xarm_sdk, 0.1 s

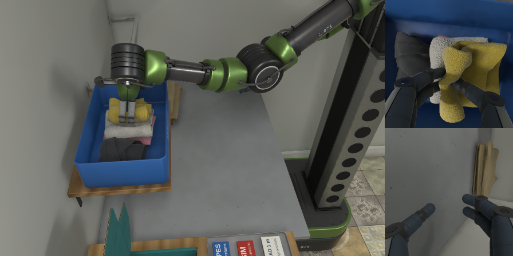R 337 -201 87, 76 1 -64, 64 1 76, 43, tips 0 -31 146, 12 30 147, -12 30 147. L 747 338 404, 20 -5 -98, 0 -100 5, 5, tips 0 10 142, 12 -12 145, -12 -12 145. Base. Camera 574 1041 1001, -1 -73 -68, -100 4 -3
right.set_servo_cartesian([336.7, -200.7, 87.3, 130.2, 0.0, 90.8])
right.set_gripper_position(293)
right.move_thumb(0.0, -30.8, 145.6)
right.move_index(11.5, 29.7, 146.8)
right.move_middle(-11.5, 29.7, 146.7)
left.set_servo_cartesian([747.1, 338.4, 404.4, 177.0, -11.2, 0.8])
left.set_gripper_position(33)
left.move_thumb(0.0, 9.9, 142.4)
left.move_index(11.5, -12.1, 145.3)
left.move_middle(-11.5, -12.0, 145.2)
base.move(0.0, 0.0, 0.0)

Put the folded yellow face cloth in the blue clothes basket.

right.set_servo_cartesian([336.7, -200.8, 87.3, 130.1, 0.0, 90.8])
right.set_gripper_position(295)
right.move_thumb(0.0, -30.2, 145.6)
right.move_index(11.5, 30.0, 146.8)
right.move_middle(-11.5, 29.6, 146.7)
left.set_servo_cartesian([747.5, 340.1, 399.4, 177.0, -11.2, 0.8])
left.set_gripper_position(0)
left.move_thumb(0.0, -6.8, 134.1)
left.move_index(11.5, 3.1, 139.0)
left.move_middle(-11.5, 2.9, 138.9)
